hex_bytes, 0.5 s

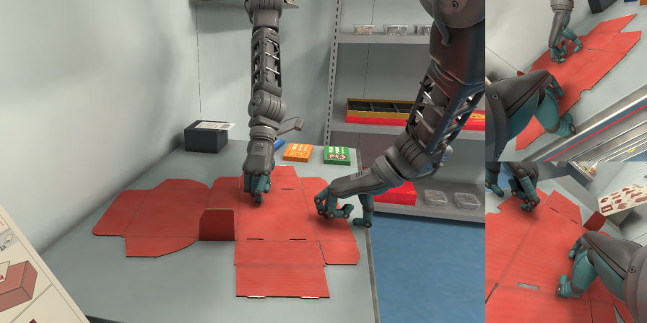R 47 397 801, 0 100 0, -26 0 -96, 25, tips 17 19 106, 16 74 107, 6 44 74, -10 40 66. L 202 397 685, -11 99 2, 96 12 -27, 27, tips 15 -18 106, 16 -76 107, 6 -44 75, -10 -40 66. Base. Camera 1254, 0 35 94, 100 0 0

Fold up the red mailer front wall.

800800800800800800A1F7FF80F7FF8008008008008008008008008007D0725811800800800B5E800800800800800800800800800800800800800800800
